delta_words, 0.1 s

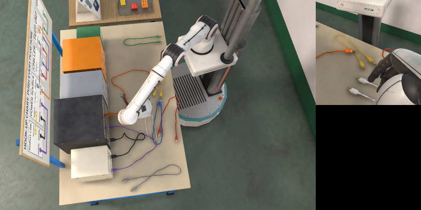R -86 1586 651, -30 87 40, 92 14 37, 55, tips 21 14 176, 21 119 178, 9 62 105, -14 57 94, -31 55 85. Base. Camera 1683, 2 93 38, 100 -3 0

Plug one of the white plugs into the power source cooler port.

R near 1 tipaway 0 open 1t500500500i500499500m500500499r500500499l500500500 B501482500
